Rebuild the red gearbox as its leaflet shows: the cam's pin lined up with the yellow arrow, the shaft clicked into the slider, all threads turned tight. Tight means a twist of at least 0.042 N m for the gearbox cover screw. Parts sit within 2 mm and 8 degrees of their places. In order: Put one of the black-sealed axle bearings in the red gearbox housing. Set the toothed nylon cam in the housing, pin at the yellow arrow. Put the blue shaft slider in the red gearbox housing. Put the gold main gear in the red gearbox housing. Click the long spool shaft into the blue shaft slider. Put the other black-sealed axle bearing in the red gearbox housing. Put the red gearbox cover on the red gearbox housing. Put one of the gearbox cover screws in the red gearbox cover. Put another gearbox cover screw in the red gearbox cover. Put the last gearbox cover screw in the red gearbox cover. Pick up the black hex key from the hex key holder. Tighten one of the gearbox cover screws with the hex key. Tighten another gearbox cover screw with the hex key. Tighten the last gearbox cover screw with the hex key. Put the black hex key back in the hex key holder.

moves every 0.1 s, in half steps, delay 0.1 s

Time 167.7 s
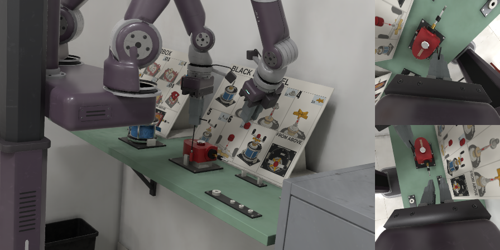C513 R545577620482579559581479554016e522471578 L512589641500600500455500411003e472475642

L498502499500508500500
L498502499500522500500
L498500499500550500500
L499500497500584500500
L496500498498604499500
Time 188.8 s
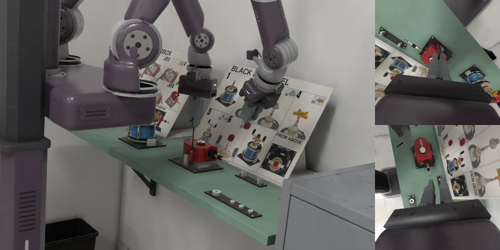C513 R545577620482579559581479554016e522471578 L512589641500600500412500548003e470476642

L495502502500608500500
L495500502500608500500
L495500502500608500500
L496500503499606502500
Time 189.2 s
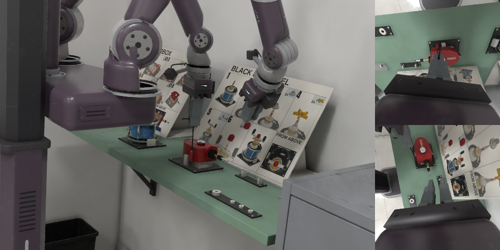C513 R545577620482579559581479554016e522471578 L512590641501600500482500598003e470476642

L497500501501606503500
L497500501502606501500
L497502501500608500500
L497500501500608500500
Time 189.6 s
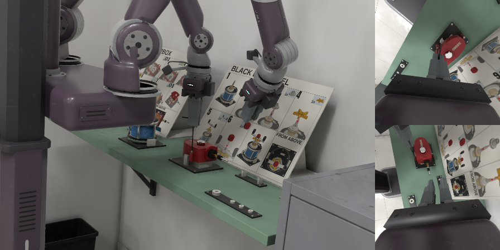C513 R545577620482579559581479554016e522471578 L512590641500600501556499583003e470476642

L497500501500608500500
L499500502499606502500
L499500502499606502500
L499500502500606500500
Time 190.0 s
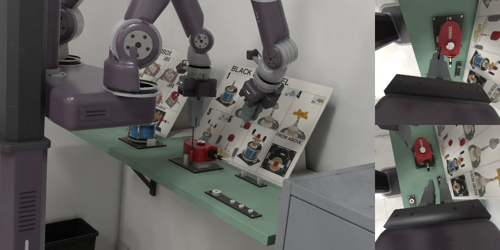C513 R545577620482579559581479554016e522471578 L512590641500600500598500520003e471477642

L499502502498608499500
L498502499500608500500
L498500499500608500500
L498500499500606500500
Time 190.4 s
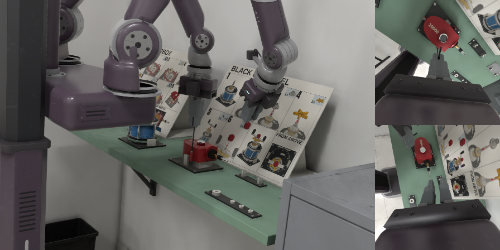C513 R545577620482579559581479554016e522471578 L512590641500600501583500445003e471477642

L498502499499606502500
L498502499499608502500
L496502500500584500500
L495500502498542499500
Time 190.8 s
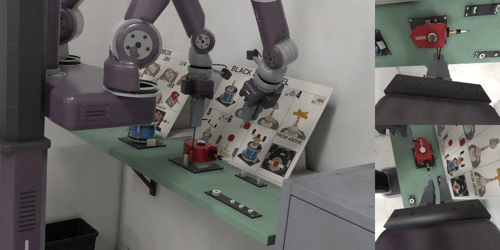C513 R545577620482579559581479554016e522471578 L513590641500600501526501404003e471477642

hold
hold
hold
L496494500502482501500
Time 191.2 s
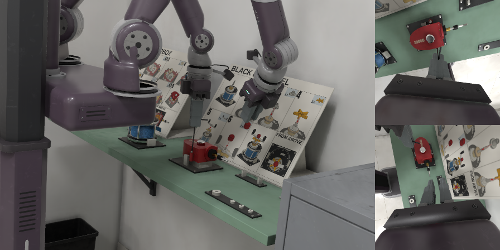C513 R545577620482579559581479554016e522471578 L513590641501600500522500402003e471477642

L496490500502460501500
L496488500500428500500
L497492501500398500500
L497496501500384500500
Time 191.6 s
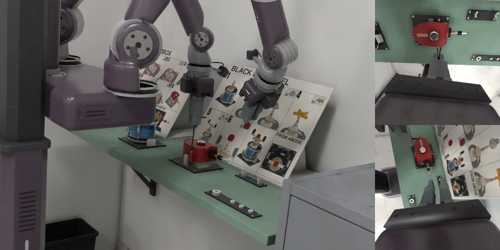C513 R545577620482579559581479554016e522471578 L512589641500600500565500424003e470476642

L497498501500380500500
L497498501500380500500
L498498499502380501500
L498498499502380501500
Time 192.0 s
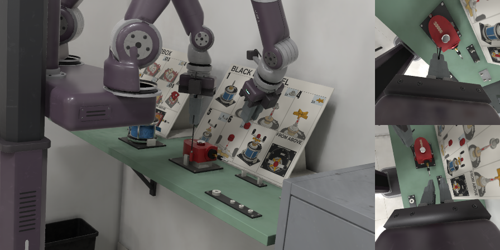C513 R545577620482579559581479554016e522471578 L512588641500600500600500501003e470476642

L497500501500382500500
L496500500501382498500
L496498500501380498500
L498498499500380500500
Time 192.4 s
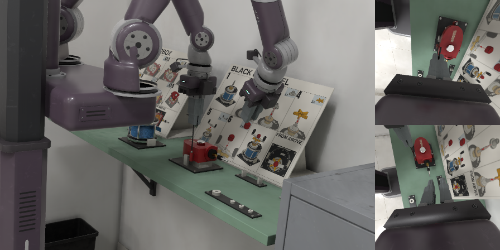C513 R545577620482579559581479554016e522471578 L512589641500600501564499577003e470476642

L498498499500380500500
L498498499500380500500
L497498501500380500500
L497498501500380500500
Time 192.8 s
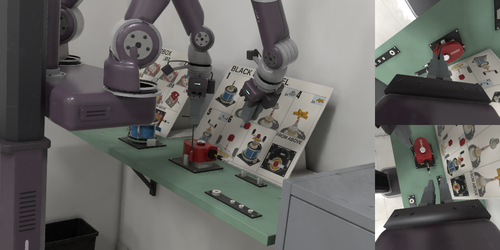C513 R545577620482579559581479554016e522471578 L512588641500600500482500598003e470476642

L498498499501380498500
L498498499501380498500
L498498499500380500500
L499498502500380500500
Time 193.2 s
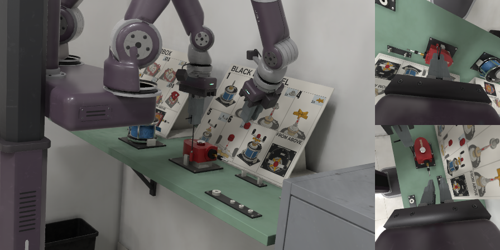C513 R545577620482579559581479554016e522471578 L512588641500600500413500550003e470476642

L497498501501380498500
L497500501501380498500
L499500502500380500500
L499498502500380500500
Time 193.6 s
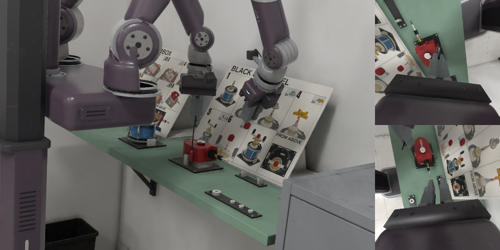C513 R545577620482579559581479554016e522471578 L512589641500600500406500465003e470476642

L497498501501388498500
L496502500501428498500
L497504501500472500500
L500506500
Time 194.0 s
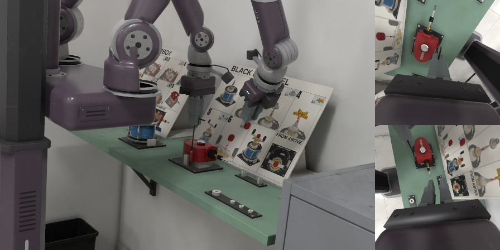C513 R545577620482579559581479554016e522471578 L512589641500600500437500422003e470476642

L500504500
L497504501
hold
hold
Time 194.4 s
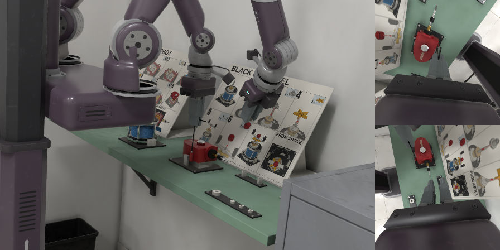C513 R545577620482579559581479554016e522471579 L512589641500600500438500422003e470477642

L497502501500508500500
L498502499500524500500
L498502499500550500500
L496500498500582500500
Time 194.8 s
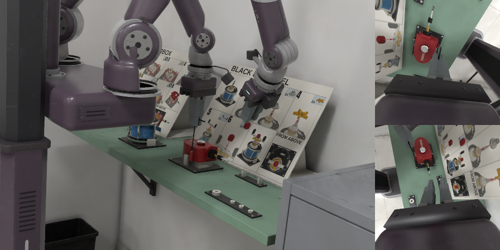C513 R545577620482579559581479554016e522471578 L513589641500600500425500434003e471477642

L496500498500604500500
L496502500498612499500
L494500499498612499500
L494500499500612500500
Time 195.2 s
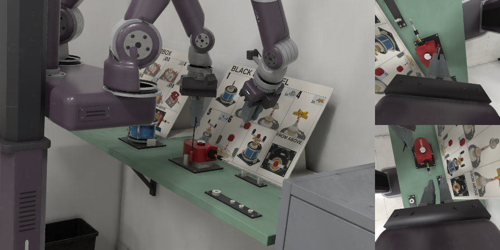C513 R545577620482579559581479554016e522471578 L512589641500600500400500496003e470477642

L496502500500612500500
L496500503499612502500
L496500503499610502500
L495500502500610500500
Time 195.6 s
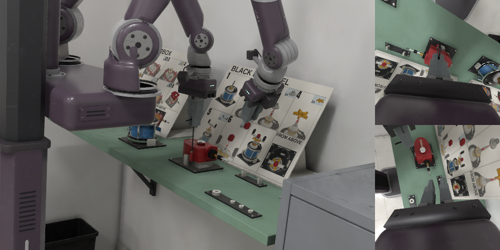C513 R545577620482579559581479554016e522471578 L512590641500600500435500576003e470477642

L496500503500612500500
L496502503500612500500
L496500503500610500500
L496500503500610500500
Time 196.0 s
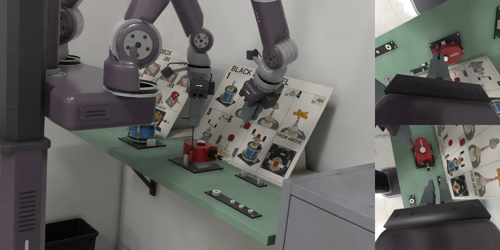C513 R545577620482579559581479554016e522471578 L512590641501600500511500599003e470477642

L497500501502610501500
L497500501502612501500
L497500501500612500500
L499502502499612502500
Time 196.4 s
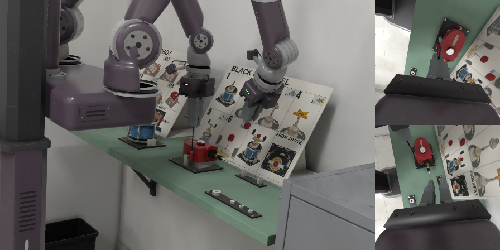C513 R545577620482579559581479554016e522471578 L512590641500600500579499561003e470477642

L499502502499610502500
L497500501500610500500
L498500499500610500500
L498502499500612500500
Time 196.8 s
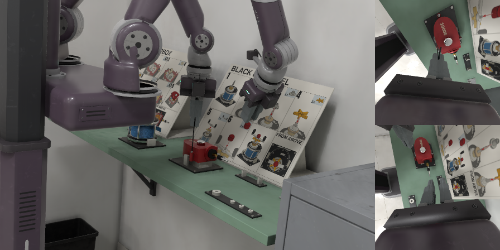C513 R545577620482579559581479554016e522471578 L512590641500600501599500485003e470477642

L500502500499612502500
L499500502497612501500
L499500502497610501500
L498502499500612500500
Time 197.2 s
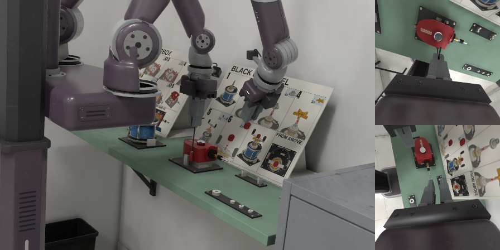C513 R545577620482579559581479554016e522471578 L513590641500600500558500418003e471477642

L496502500501588498500
L497498501500464500500
hold
hold
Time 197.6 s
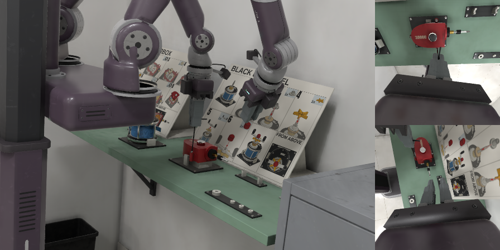C513 R545577620482579559581479554016e522471578 L513590641500600500554500416003e471477642

hold
hold
L497494501500486500500
L497490501500474500500
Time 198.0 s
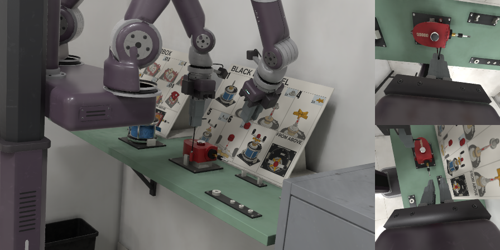C513 R545577620482579559581479554016e522471578 L513590641500600500557500418003e471477642

L497482501500476500500
L499476502500484500500
L499474502500482500500
L501478503500470500500
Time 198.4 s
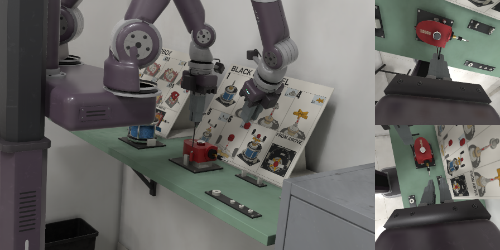C513 R545577620482579559581479554016e522471578 L513585641500600500569500428003e468475643

L503486504500450500500
L506492506500430500500
L507496508500410500500
L510498510502396501500
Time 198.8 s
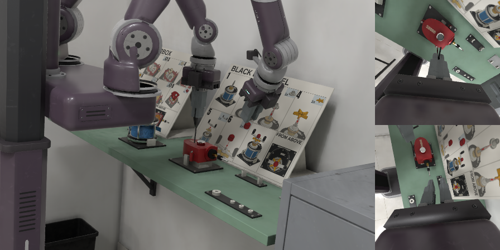C513 R545577620482579559581479554016e522471578 L514584643500600499595500469003e468474643

L510498510502390501500
L510498507503390499500
L509498509501390498500
L509498509500390500500
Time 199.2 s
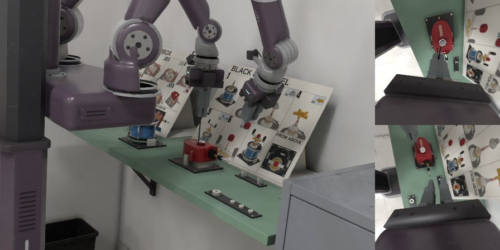C513 R545577620482579559581479554016e522471578 L517583644500600500589500546003e470475644

L509498509500388500500
L510498510500388500500
L511498508500388500500
L511498508500390500500
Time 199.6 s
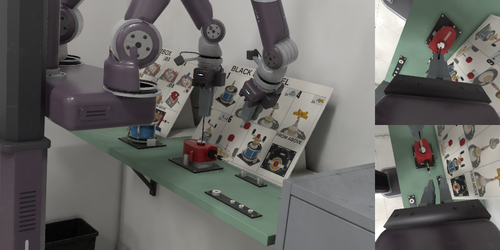C513 R545577620482579559581479554016e522471578 L519583646500600500527500596003e471476645

L510498510500390500500
L510498510500388500500
L507498508501390498500
L510498507503390499500
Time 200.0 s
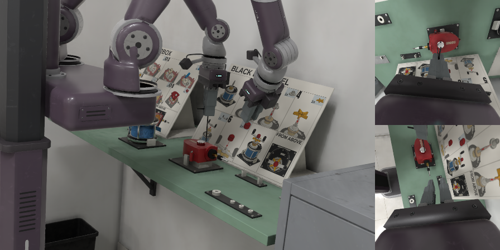C513 R545577620482579559581479554016e522471578 L522583648500600500450500586003e472477646

L511496508500390500500
L511498508500388500500
L510498510500388500500
L509498509501390498500
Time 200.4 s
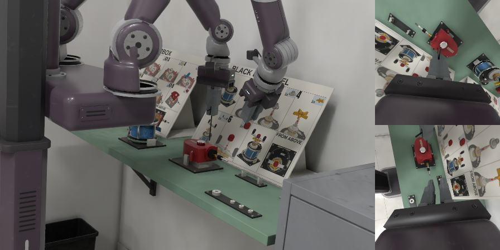C513 R545577620482579559581479554016e522471578 L525583650500600500403500523003e474479647

L509498509501394498500
L508498507501400498500
L508496507500412500500
L506498506500424500500
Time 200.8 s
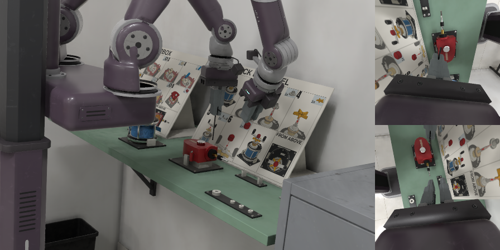C513 R545577620482579559581479554016e522471578 L527583652500600500412500453003e475480648

L505500507500438500500
L502502505501450498500
L501506503501468498500
L500508500500484500500
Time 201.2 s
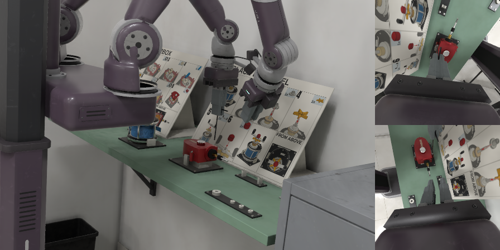C513 R545577620482579559581479554016e522471578 L528584653501600500435501424003e476481648

L497506501500492500500
L497502501
hold
hold
hold
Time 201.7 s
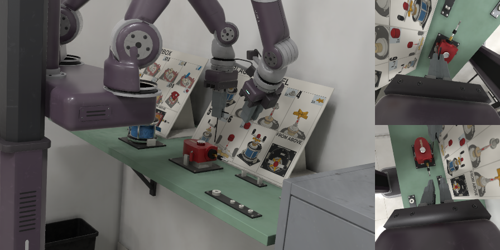C513 R545577620482579559581479554016e522471578 L528585653501600500438501422003e476481649

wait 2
L497502501500490500500
L498506499500472500500
L501508498500462500500
L501508498500460500500
L500506500500468500500
